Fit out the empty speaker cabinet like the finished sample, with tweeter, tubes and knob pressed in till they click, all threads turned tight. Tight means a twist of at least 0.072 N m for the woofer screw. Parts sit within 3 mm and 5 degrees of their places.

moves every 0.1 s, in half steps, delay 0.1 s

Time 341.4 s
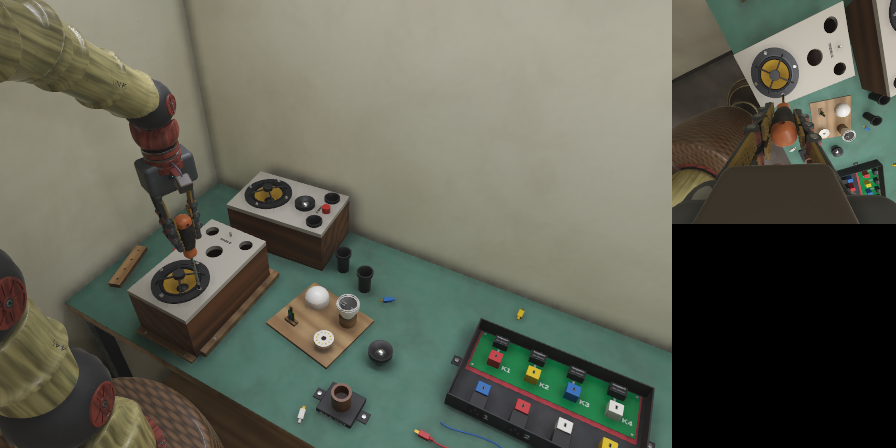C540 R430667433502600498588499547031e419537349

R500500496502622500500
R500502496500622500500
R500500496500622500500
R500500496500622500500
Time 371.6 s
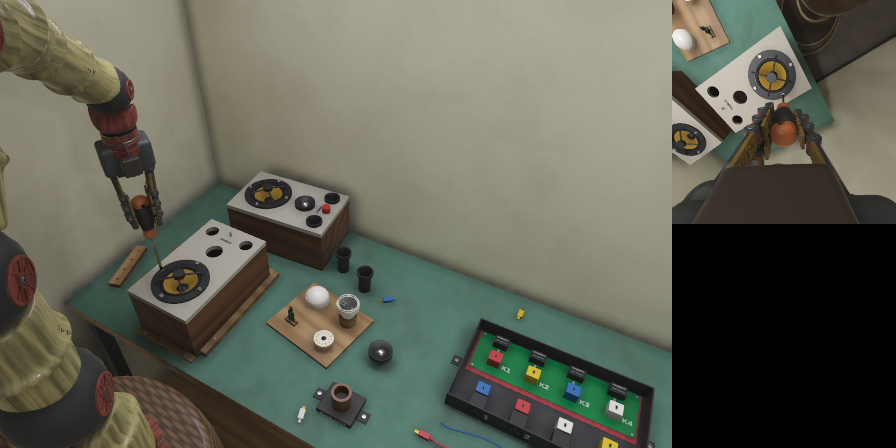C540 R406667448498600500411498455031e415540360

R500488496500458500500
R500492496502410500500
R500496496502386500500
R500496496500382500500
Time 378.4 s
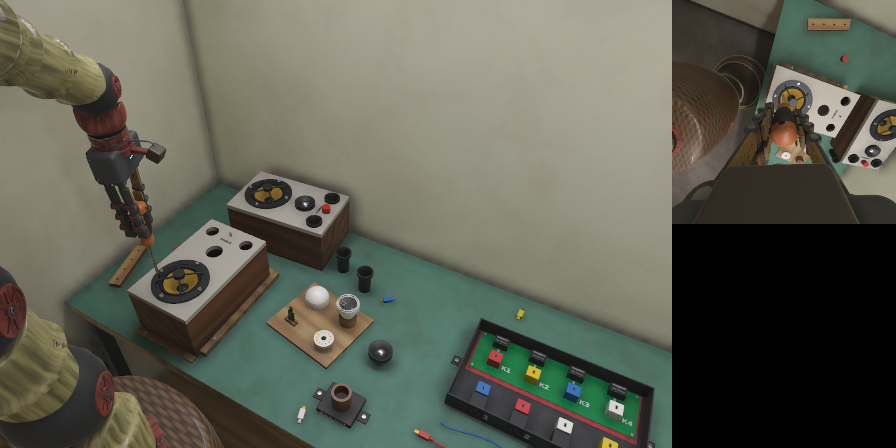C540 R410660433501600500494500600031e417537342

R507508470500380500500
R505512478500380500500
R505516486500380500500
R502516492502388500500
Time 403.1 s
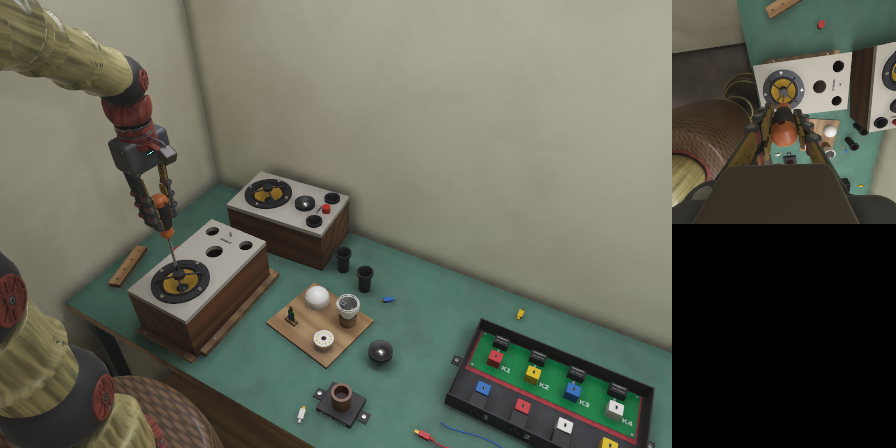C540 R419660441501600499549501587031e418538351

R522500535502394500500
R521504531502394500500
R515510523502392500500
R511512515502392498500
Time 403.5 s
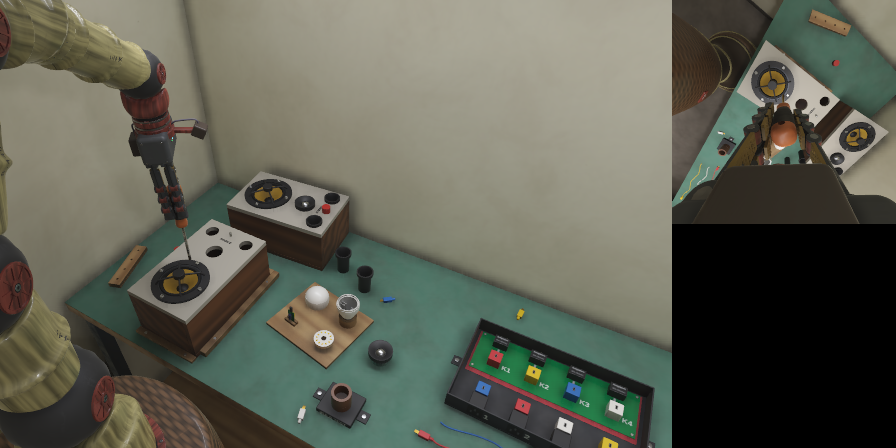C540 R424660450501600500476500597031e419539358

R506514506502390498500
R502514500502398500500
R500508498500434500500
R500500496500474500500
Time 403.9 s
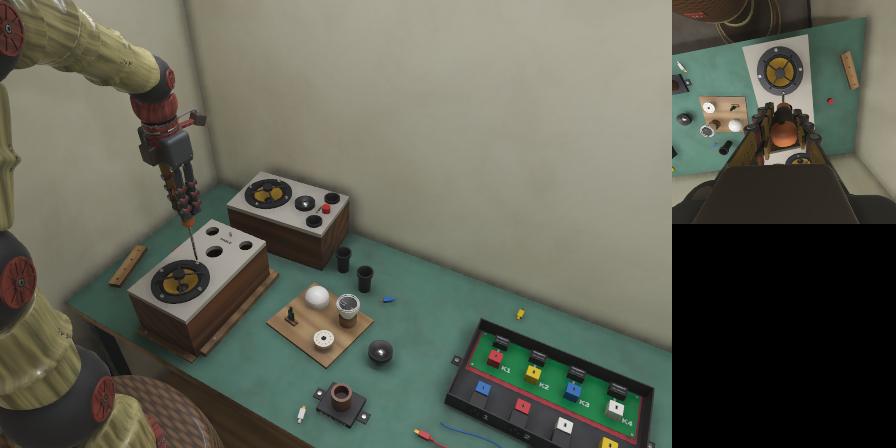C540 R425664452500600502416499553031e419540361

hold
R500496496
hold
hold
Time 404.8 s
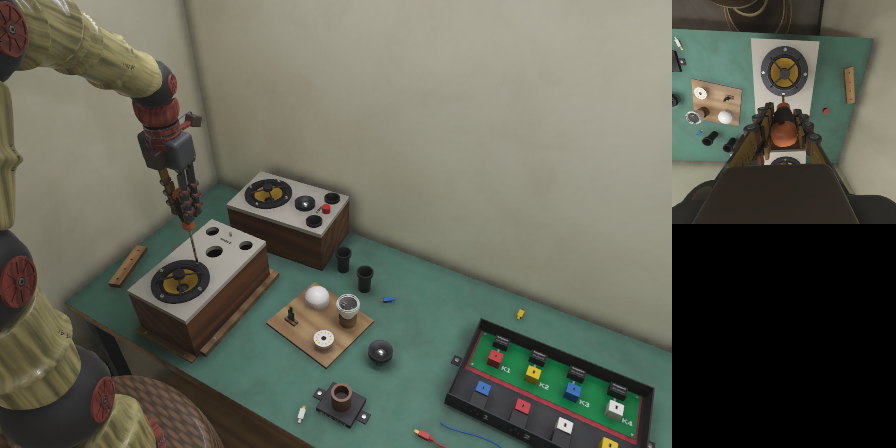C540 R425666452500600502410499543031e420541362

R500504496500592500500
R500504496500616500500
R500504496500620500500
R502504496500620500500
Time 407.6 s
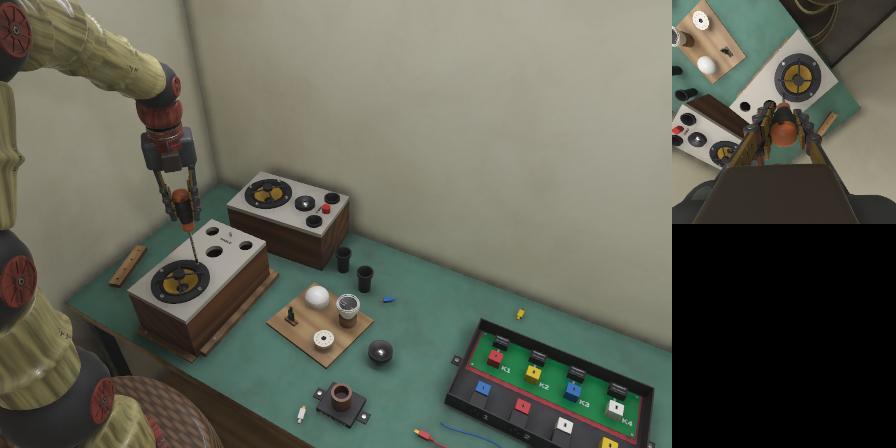C540 R425667452498600501404498472031e420541363

R500490496500410500500
R500494496500386500500
R500496496500382500500
R500496498500380500500
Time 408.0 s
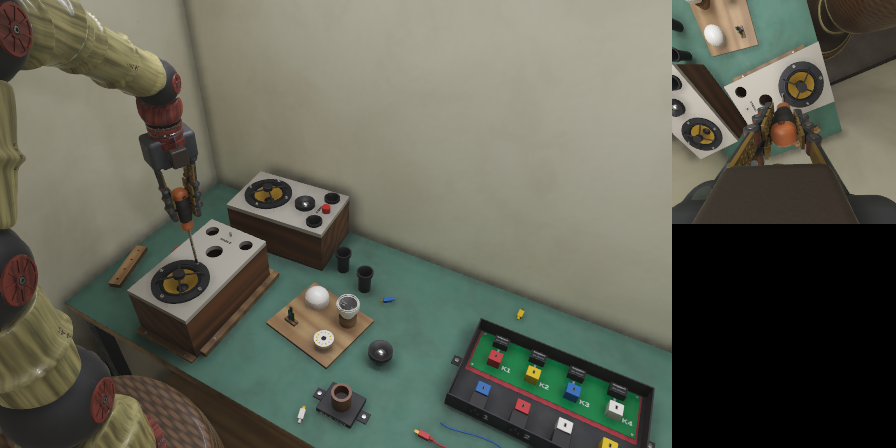C540 R425665452497600499437498422031e420541363

R500496496500380500500
R500496496502380500500
R500496496502380500500
R500496496500380500500
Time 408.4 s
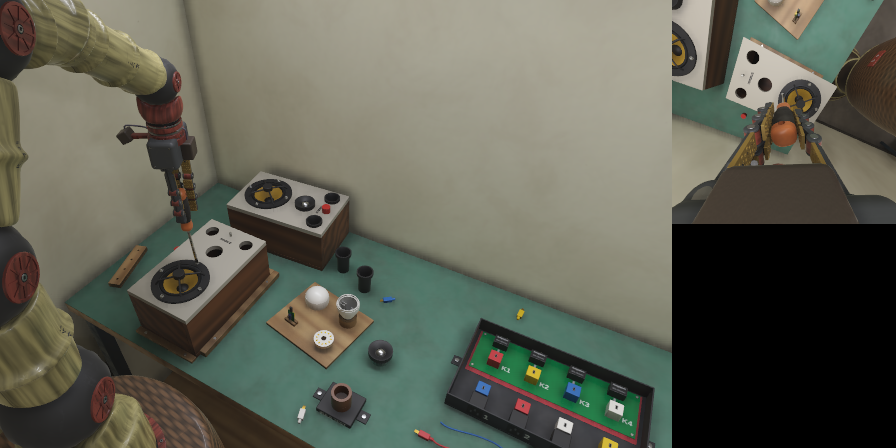C540 R425666452498600498507498400031e420541364

R502496496500380500500
R502496498500382500500
R502496498500382500500
R500496496500380500500
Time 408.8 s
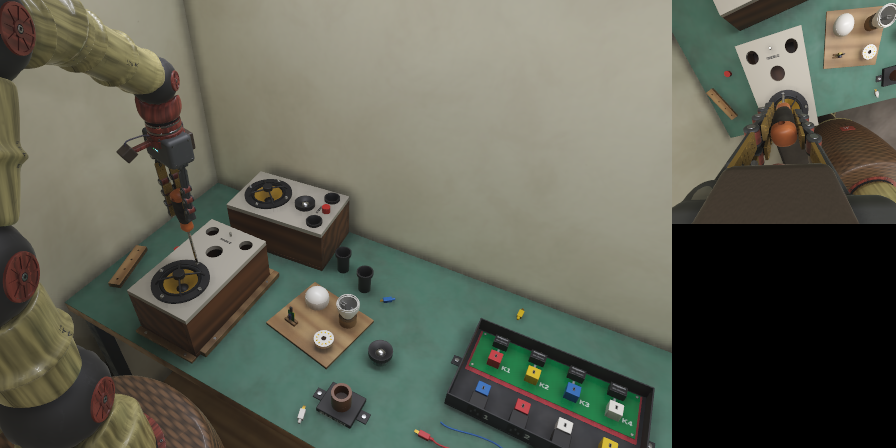C540 R425665452499600497580498440031e420541364

R500496496500380500500
R500496496500380500500
R500496498500380500500
R500498498502380500500
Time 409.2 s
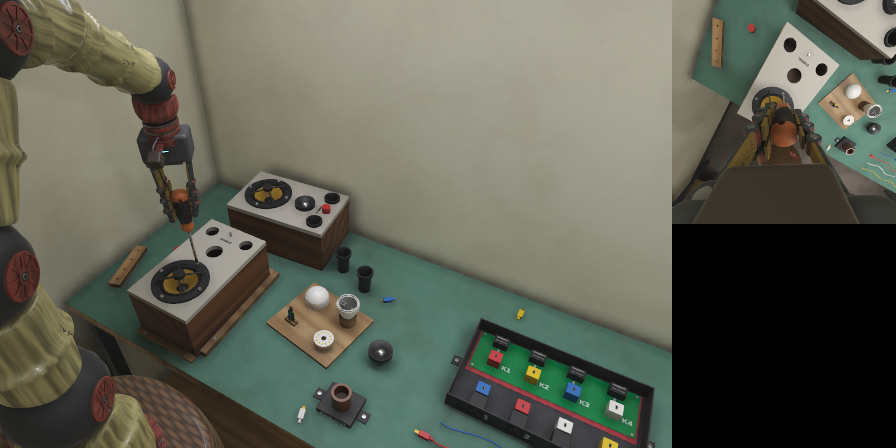C540 R425665452502600497598499521031e419541364

R502498498502380500500
R502496496500380500500
R500494496500382500500
R500496496500382500500
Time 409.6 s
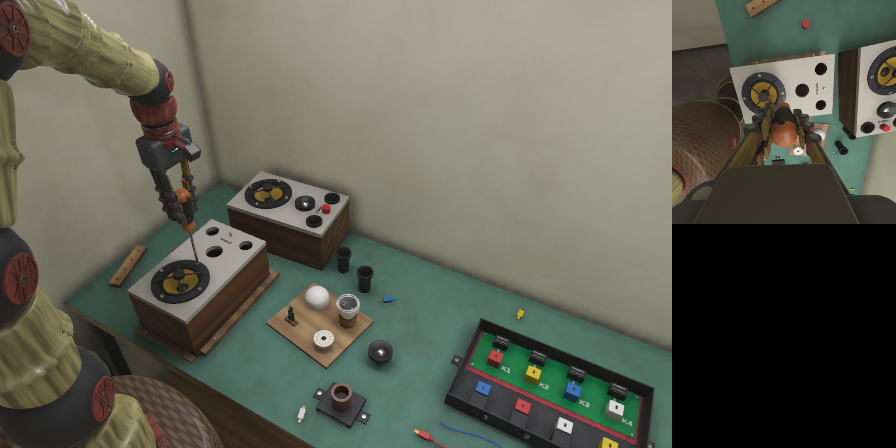C540 R425666452502600499538500592031e419541363

R500498498502388500500
R500504498502428500500
R500508496500472500500
hold
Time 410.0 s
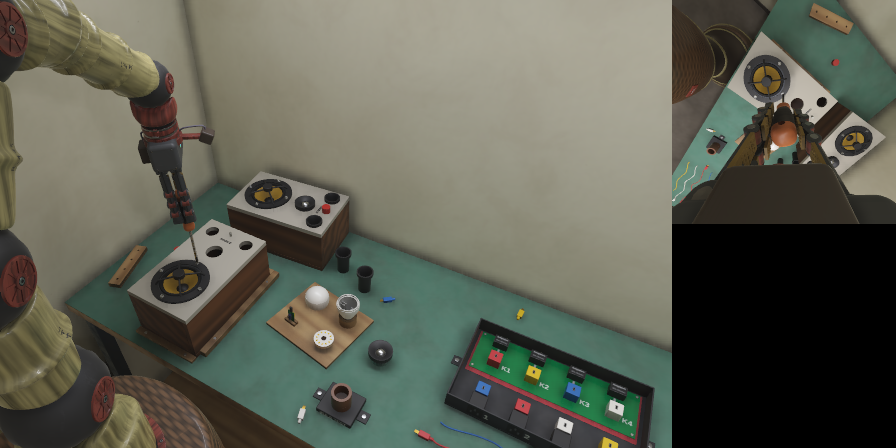C540 R425666452502600501477499597031e419541362

hold
R500502496500546500500
R500502496500594500500
R500502496500620500500
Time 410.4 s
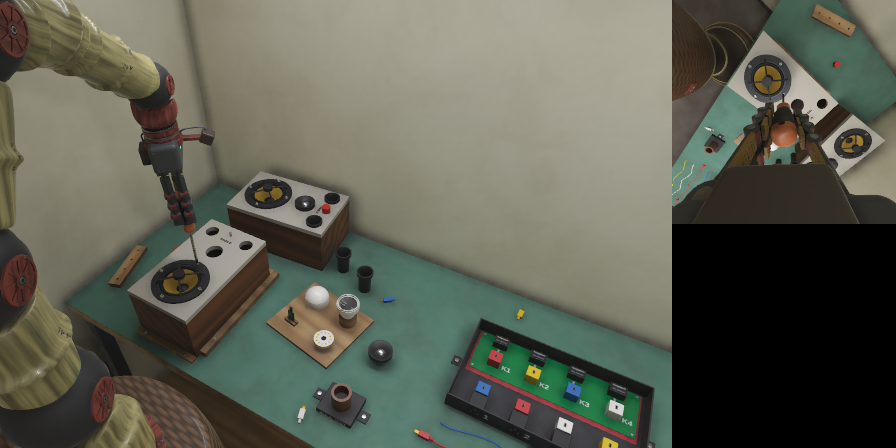C540 R425667452502600501486500599031e419541363

R502502496500622500500
R502502496500622500500
R500502496500622500500
R500502496500622500500
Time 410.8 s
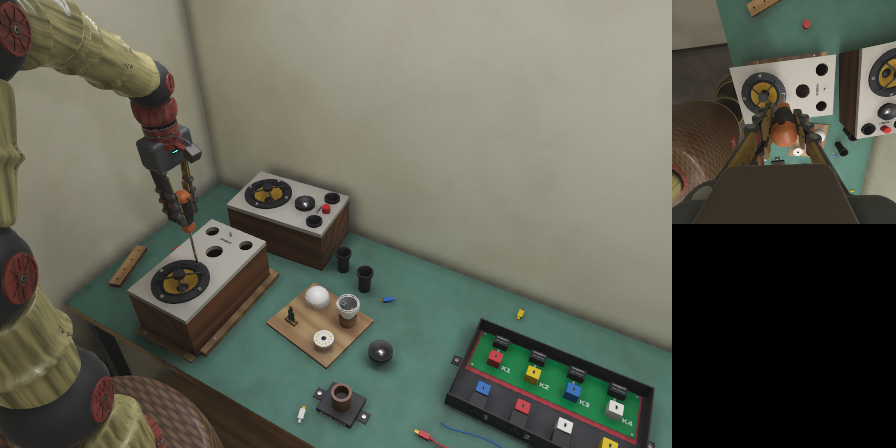C540 R425667452502600498565500576031e419541364

R500502494500622498500
R500502494502622500500
R500502494502622500500
R502502496500622500500
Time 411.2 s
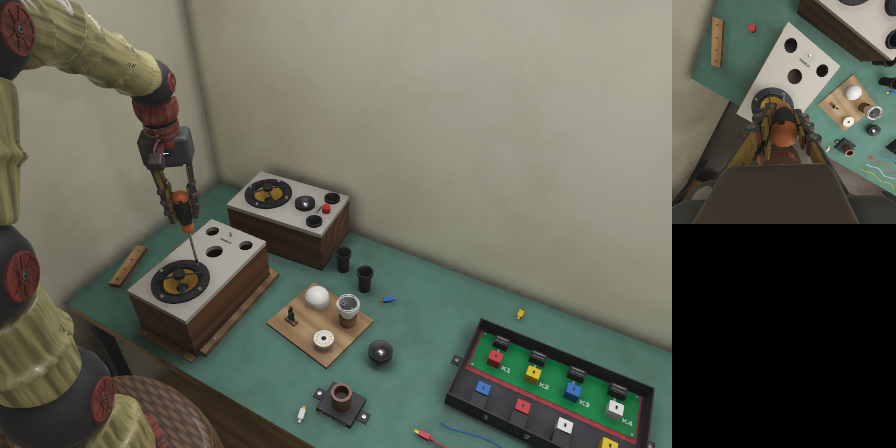C540 R425667452501600497600499490031e420542365

R502502496500622500500
R500502496500622500500
R500502496500622498500
R500502496500622498500
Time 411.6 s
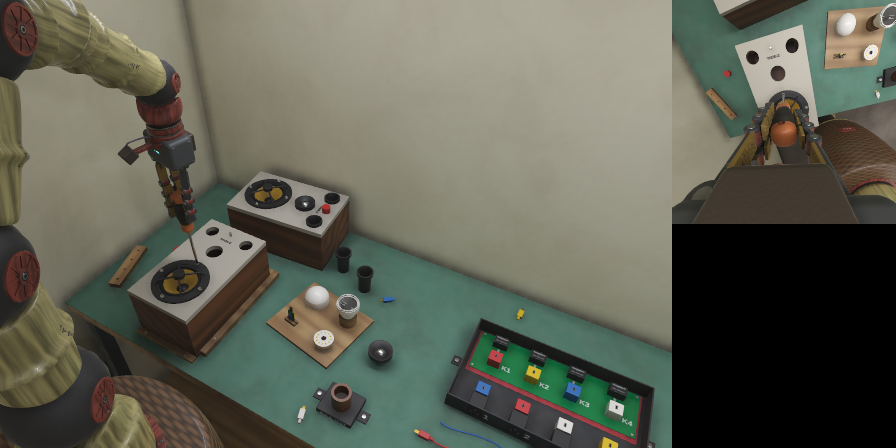C540 R425667452499600497558498419031e420542365

R500502496500622500500
R500502494500622500500
R500502494500622500500
R500502494500622500500
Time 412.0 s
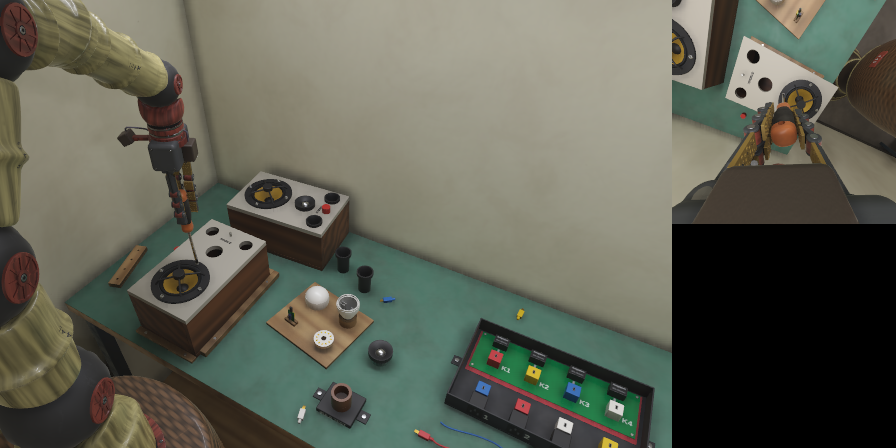C540 R425667452497600498487498401031e420542365

R500502496500622500500
R500502496500622500500
R500500496500614500500
R500496496500574500500
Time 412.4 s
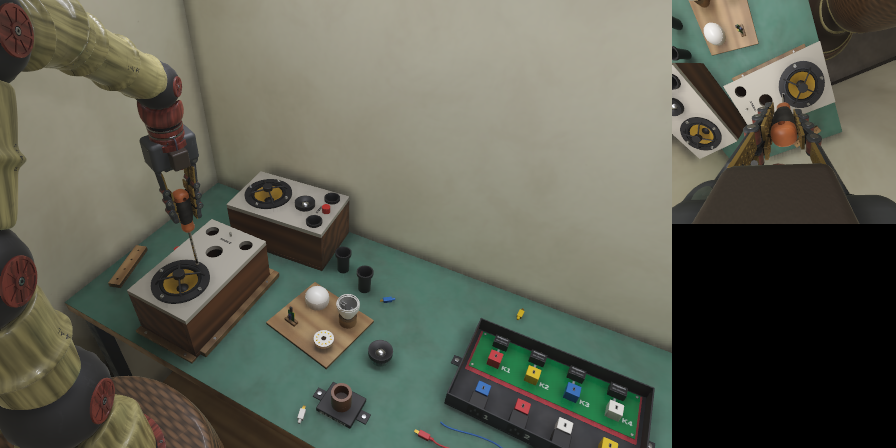C540 R425667452497600501411498454031e420541363

R500490496500522500500
R500488496500460500500
R500490496500410500500
R500494496500386500500
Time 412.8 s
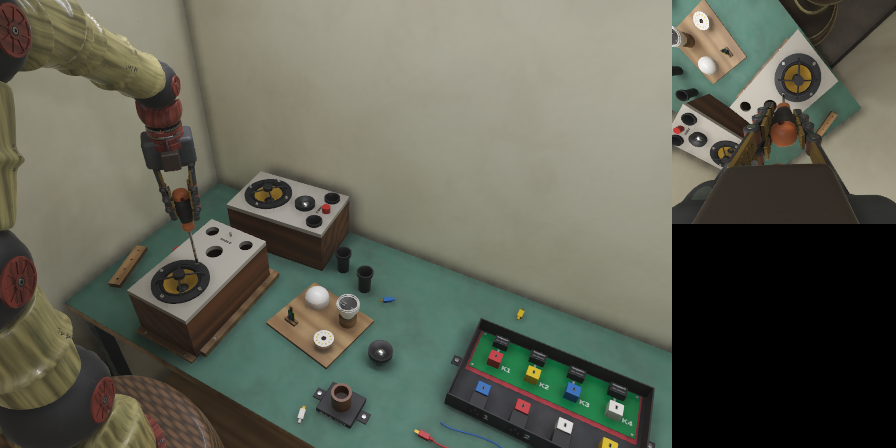C540 R425666452498600501411498455031e420541362

R500496498500382500500
R500496498500380500500
R500498496500380500500
R500496496500380500500
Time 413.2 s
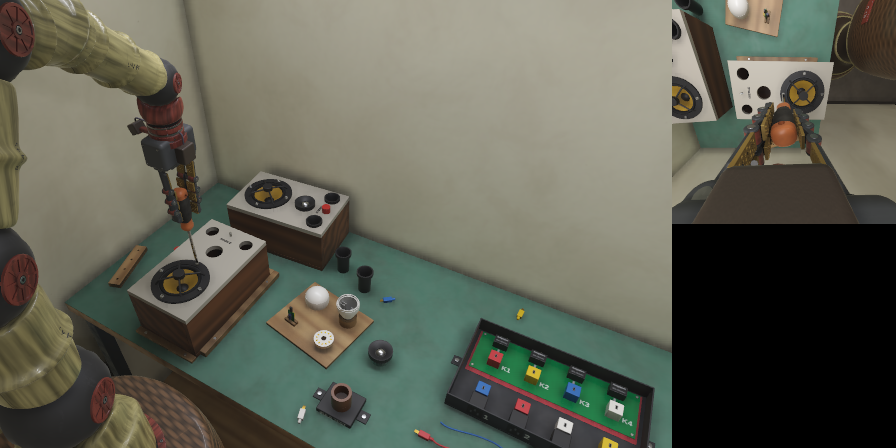C540 R425666452497600498476498403031e420541364

R500496496500380500500
R500496496500380500500
R500496496502380500500
R502496496502382500500
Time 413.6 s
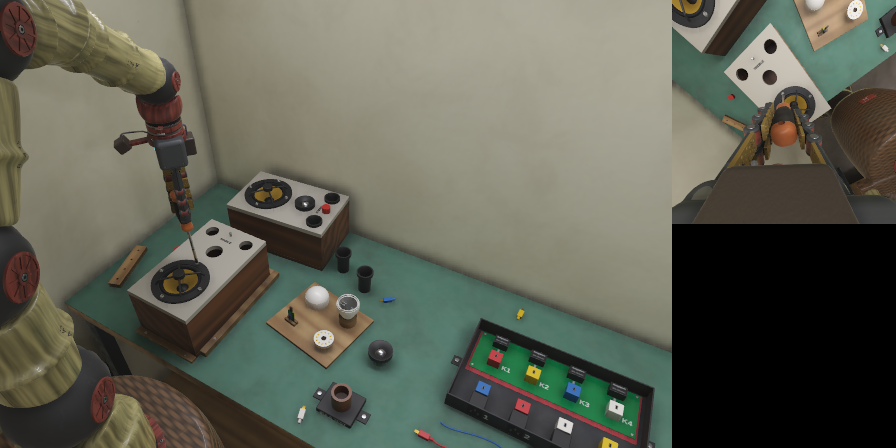C540 R425666452499600496548498412031e420542365

R502496496500382500500
R500496496500380500500
R500496498500380500500
R500496498500380500500
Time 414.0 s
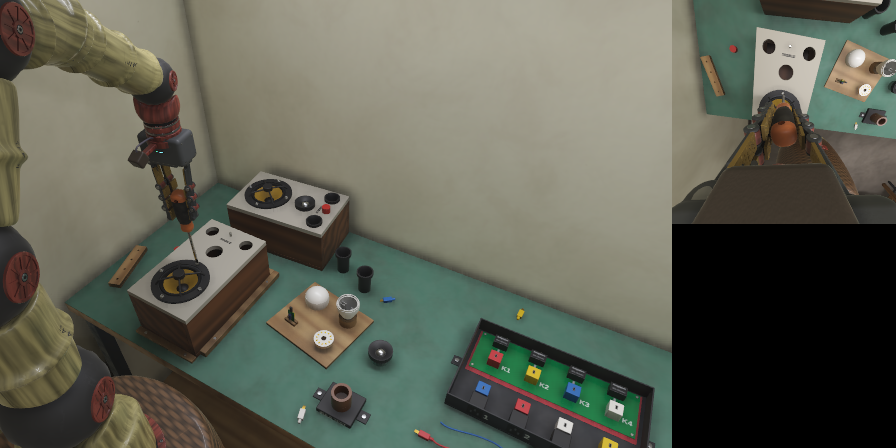C540 R425666452501600497599499489031e419541364

R502496498500380500500
R502496496502380500500
R500496496502380500500
R500496496500380500500
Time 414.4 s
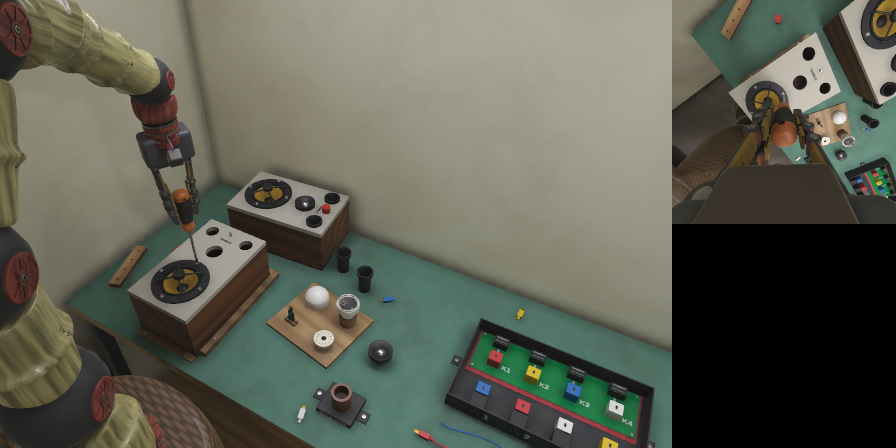C540 R425666452502600498580499560031e419541363

R500496498500380498500
R500498498500382500500
R500498496500390500500
R500502496500428500500
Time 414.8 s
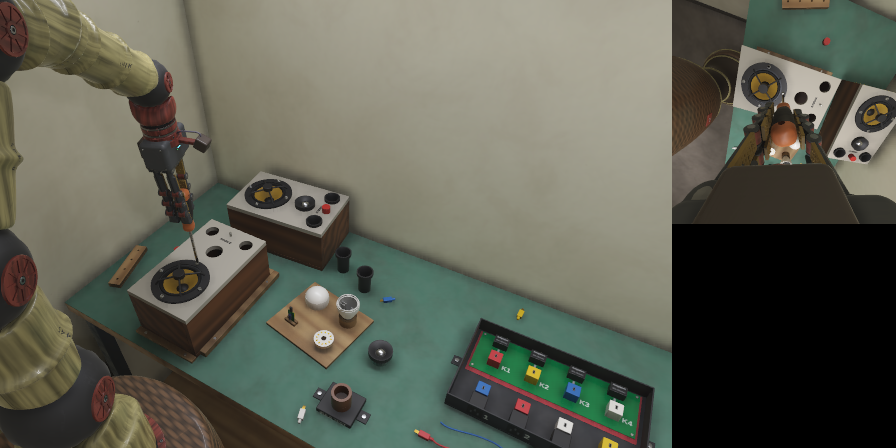C540 R425666452502600500497500600031e419541362

R500506496502478500500
R500506496500542500500
R500502496500590500500
R502502498500616500500
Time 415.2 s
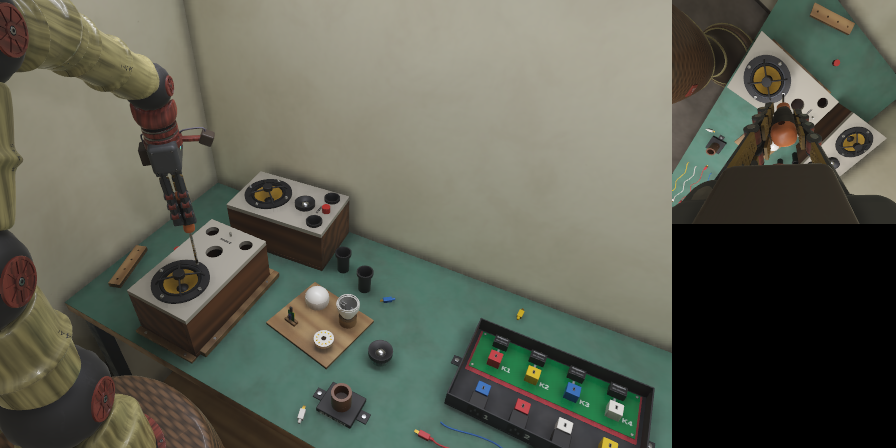C540 R425667452502600501496499600031e419541363

R502502498500622500500
R502502496500622500500
R500502496500622500500
R500502496500622500500
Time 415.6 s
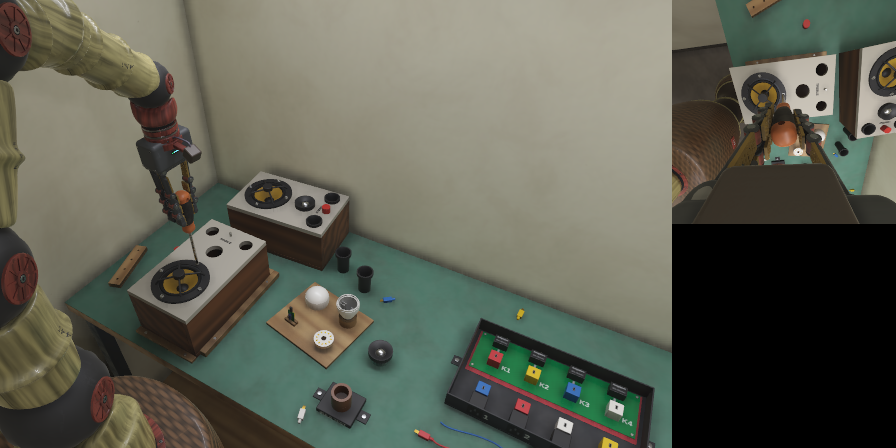C540 R425667452502600498572500569031e419542364

R500502496500622500500
R500502494500622500500
R500502494502622500500
R500502494500622500500
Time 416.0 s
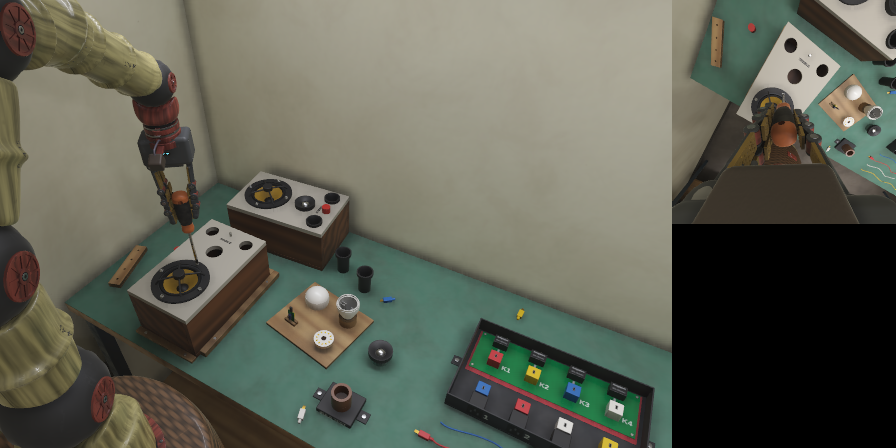C540 R425667452501600497600499490031e420542365

R502502496500622500500
R502502496500622500500
R500502496500622500500
R500502496500622498500
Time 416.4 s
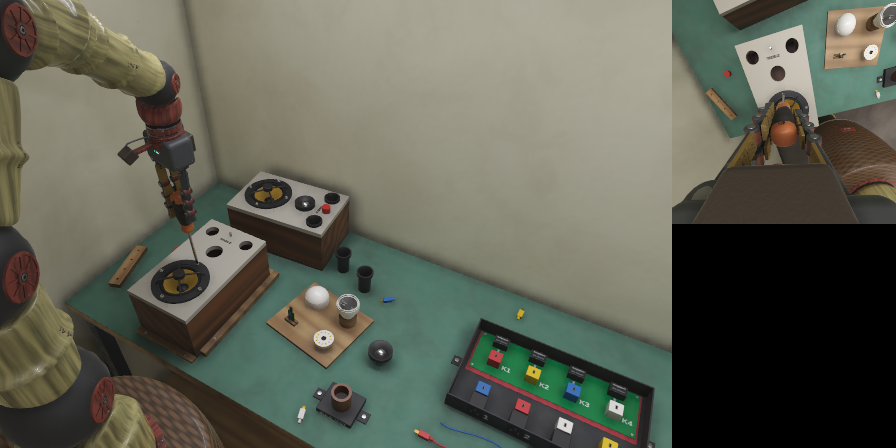C540 R425667452498600497558498418031e420542365

R500502496500622500500
R500502496500622500500
R500502496500622500500
R500502496500620500500
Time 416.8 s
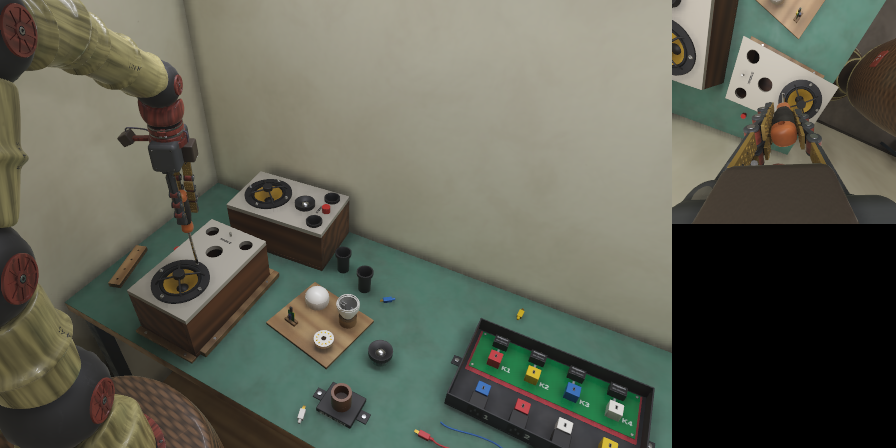C540 R425667452497600498476498403031e420542364

R500502496500620500500
R500502496500622500500
R500502496500614500500
R500502496500574500500
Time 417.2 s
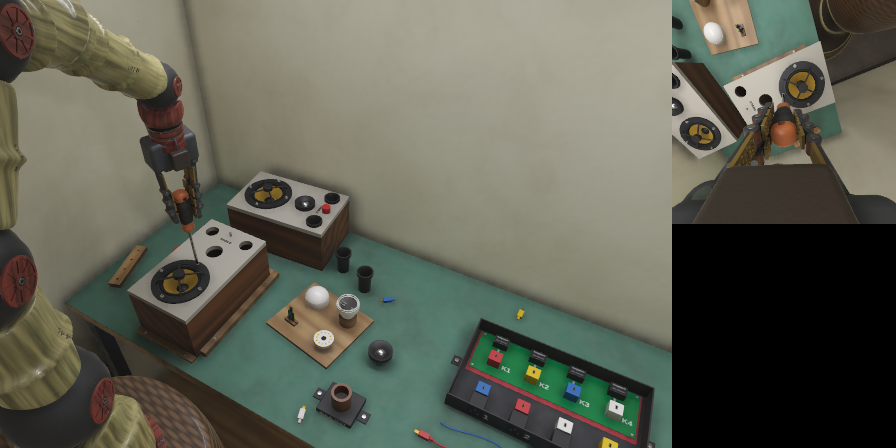C540 R425667452497600500417498445031e420541363

R500502496500532500500
hold
hold
R500494496
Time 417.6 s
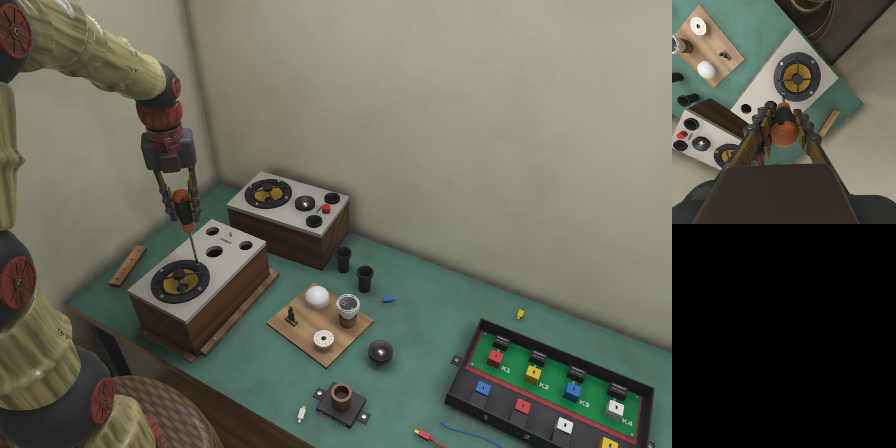C540 R425667452498600501403498475031e420541363

R500490496500492498500
R500488496500450498500
R500492496500404500500
R500494496500380500500
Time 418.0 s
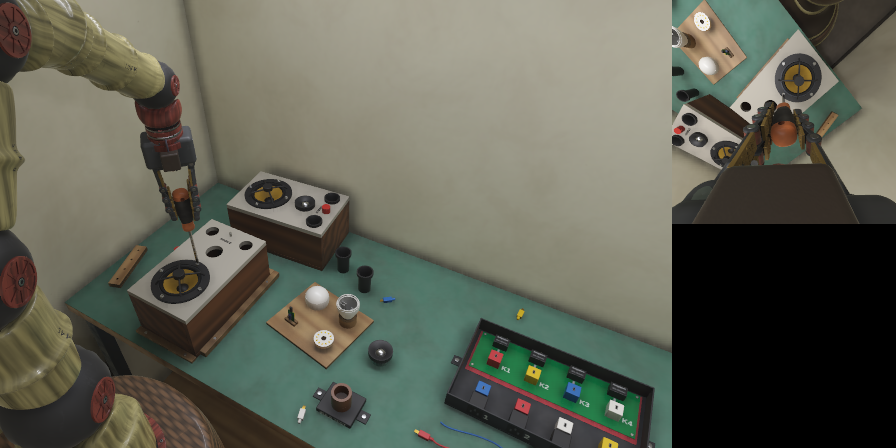C540 R425666452498600501407499462031e420541362

R500496496500376500500
R500496496500376500500
R500496496500376500500
R500496496500374500500
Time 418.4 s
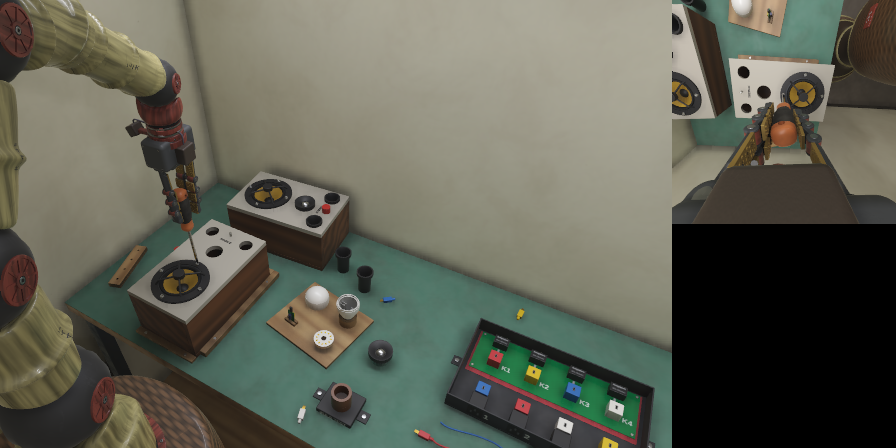C540 R425666452498600498480498402031e420541364

R500496496500374500500
R500496496500374500500
R502496498500374500500
R502496498500374500500
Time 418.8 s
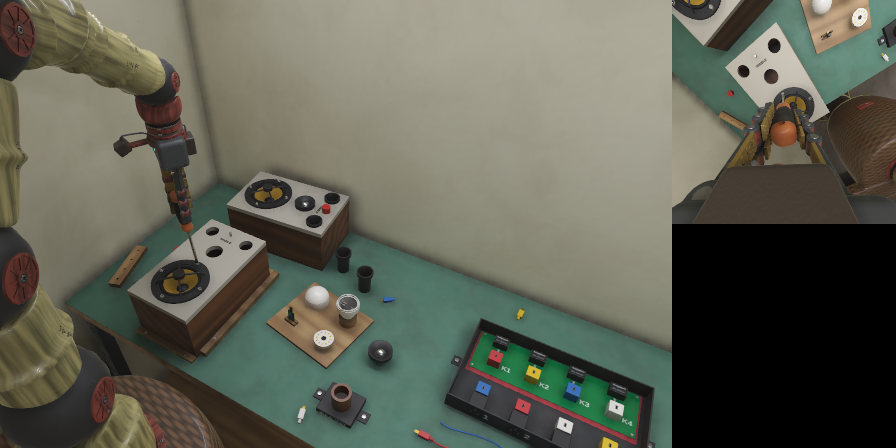C540 R425666452499600497564498424031e420542364

R500496498500376500500
R500496496500376500500
R500498496500384500500
R502504496500424500500
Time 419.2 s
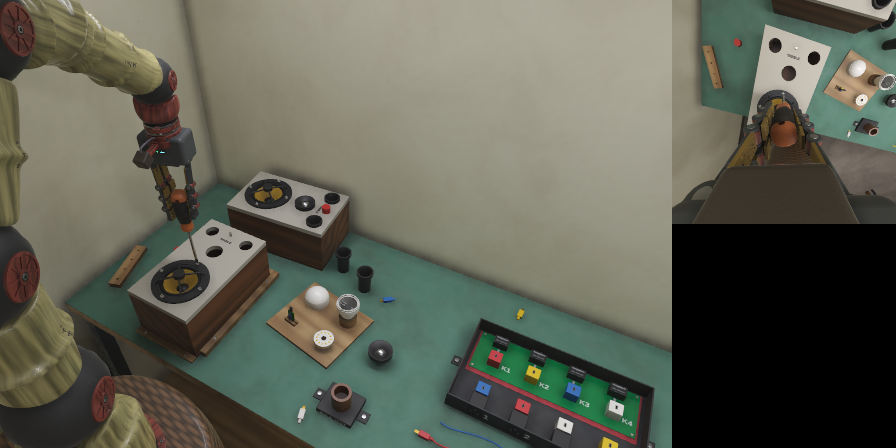C540 R425666452501600497600499502031e419542364

R502508496500478500500
R500506496500544500500
R500502496500594500500
R500502496500620500500
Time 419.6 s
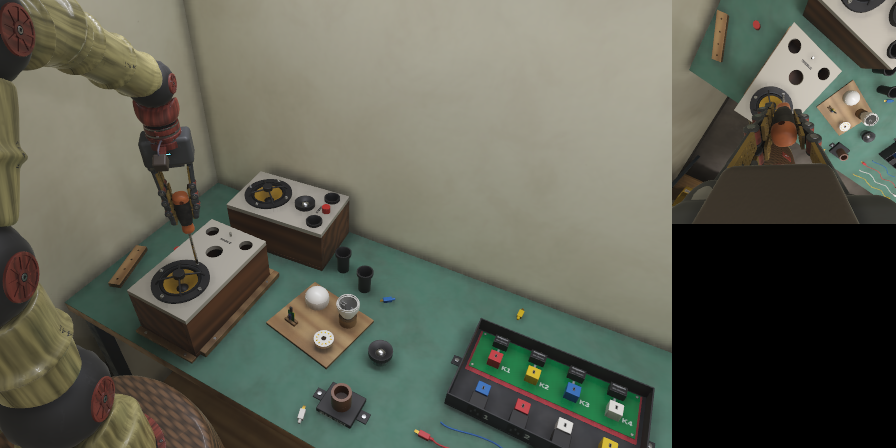C540 R425667452501600497599499512031e419542365

R500502496500628500500
R500502496500628500500
R500502496500628500500
R500502496500628500500
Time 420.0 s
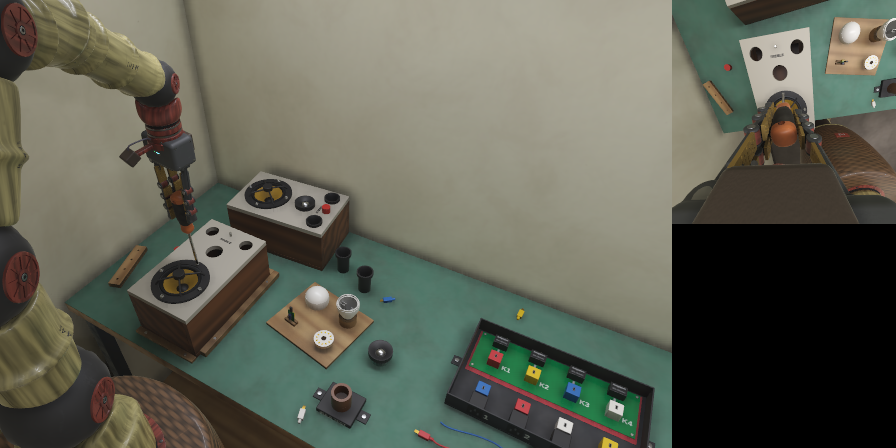C540 R425667452499600497573498432031e420542365

R500502496500628500500
R500502496500628500500
R500502496500628500500
R500502496500628500500
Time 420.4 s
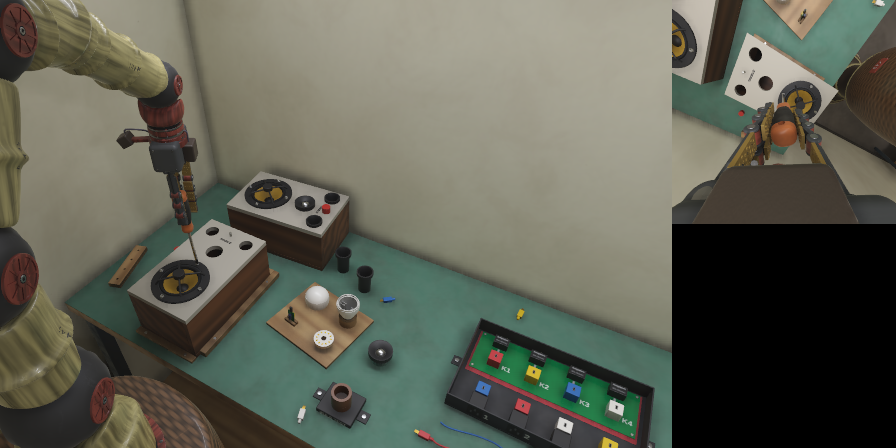C540 R425667452497600498492498400031e420542364

R500502496500628500500
R500502496500628500500
R500500496500618500500
R500496496500578498500
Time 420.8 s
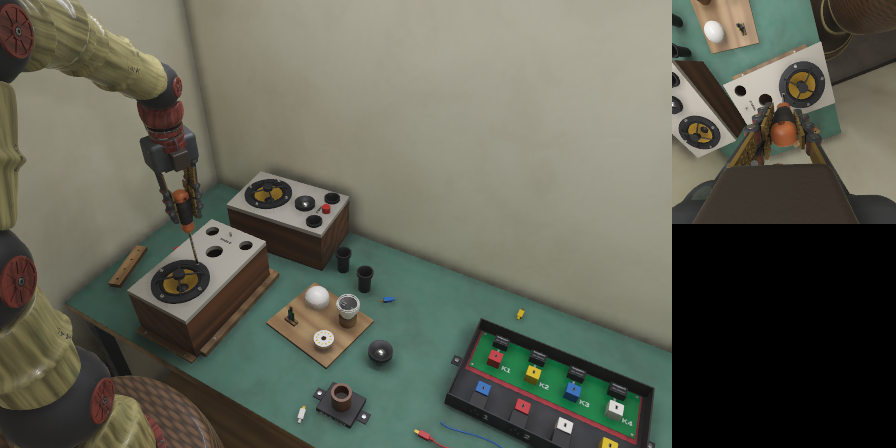C540 R425667452497600501412498453031e420541363

R500490496500524498500
R500488496500460500500
R500490496500410500500
R500494496500386500500
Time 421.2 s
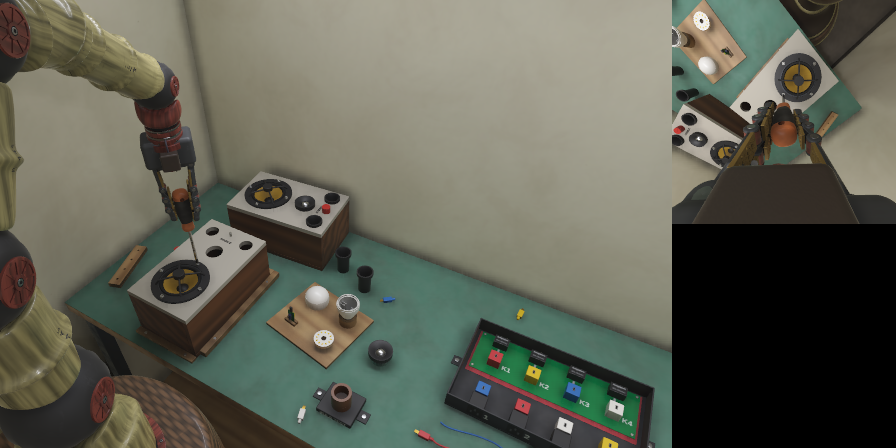C540 R425666452498600501411499455031e420541362

R500496496500382500500
R500496498500380500500
R500496498500380500500
R500496496500380500500
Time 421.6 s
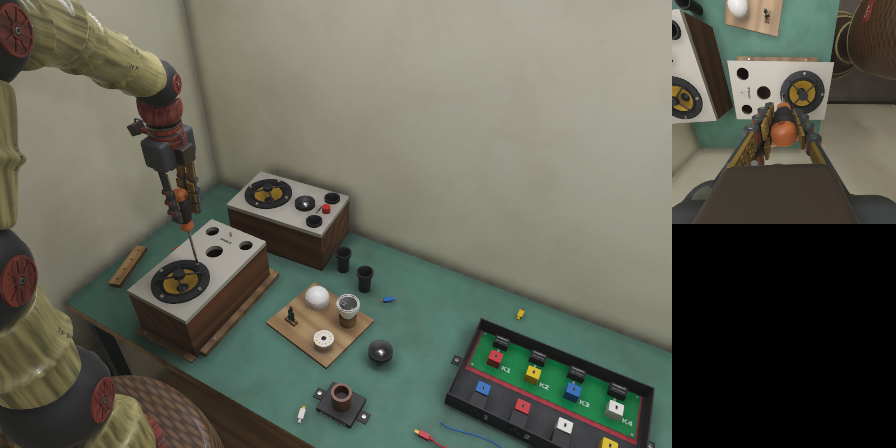C540 R425666452497600499475498403031e420541364

R500498494500380500500
R500496496500380500500
R502496496500380500500
R502496498500380500500
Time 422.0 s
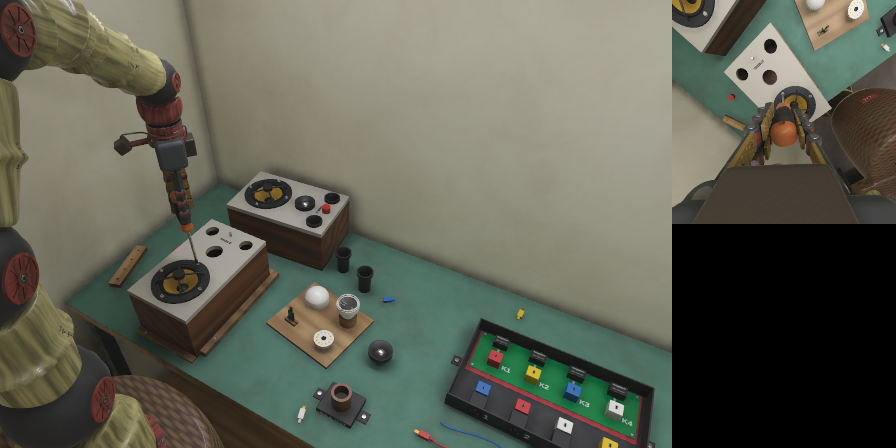C540 R425666452499600497557498418031e420542364

R502496498500382500500
R500496498500382500500
R500496496500380500500
R500496496500380500500
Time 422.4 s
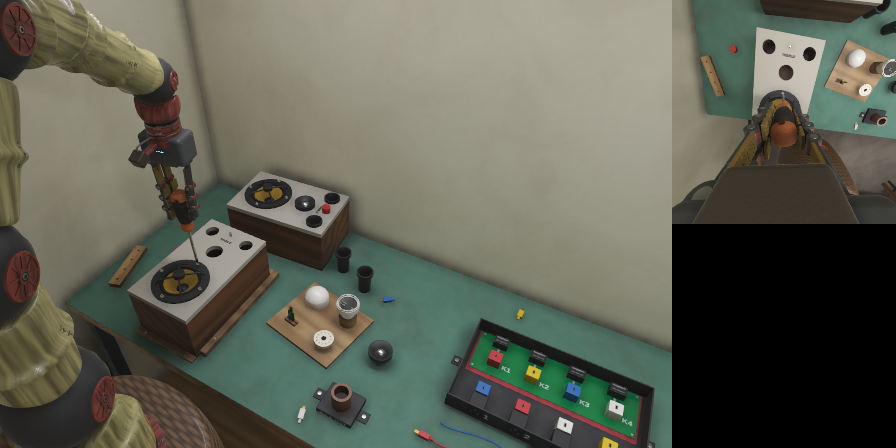C540 R425666452501600496598499478031e420542365

R500496496502380500500
R500496498502380500500
R502496496500380500500
R502496496500380500500
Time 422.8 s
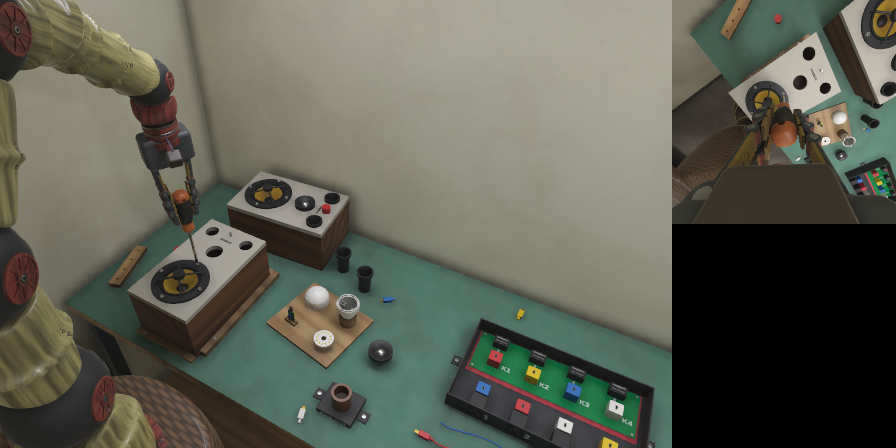C540 R425666452502600498580499560031e419541364

R500498498500380500500
R500496498500382500500
R500496496500390500500
R500502496500428500500
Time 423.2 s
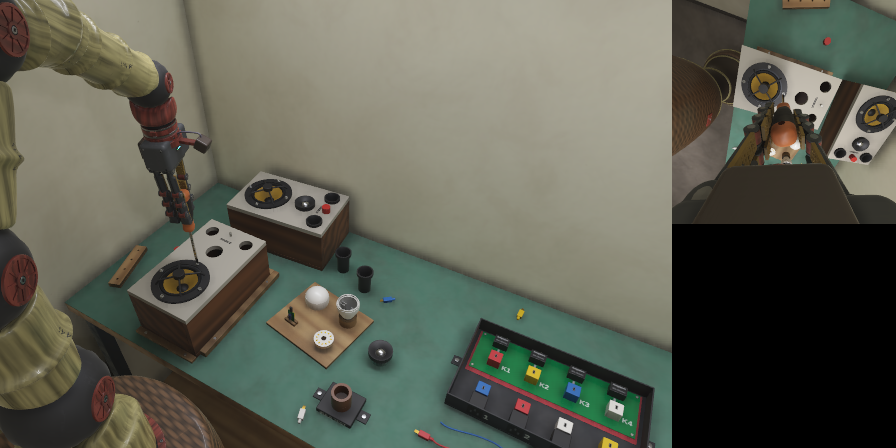C540 R425666452502600500497500600031e419541362

R500508496500470500500
R500506498
R500502496500500500500
hold
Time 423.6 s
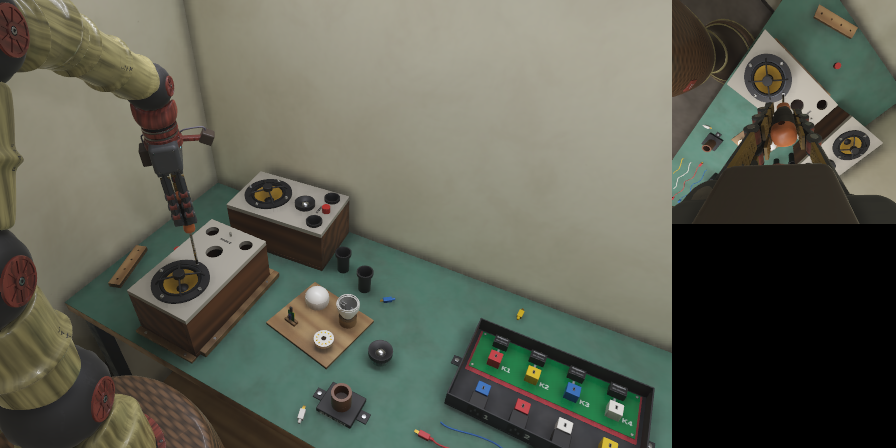C540 R425667452502600501475500597031e419541363

hold
R502502496500542500500
R502502496500582500500
R500502496500602500500
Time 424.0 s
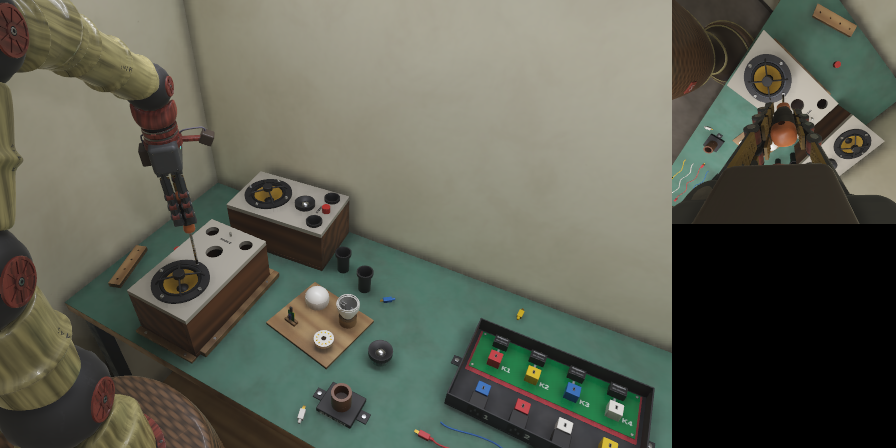C540 R425667452502600501493499600031e419541363

R500502496500604500500
R500502496500604500500
R502502496500604500500
R502502496500604500500
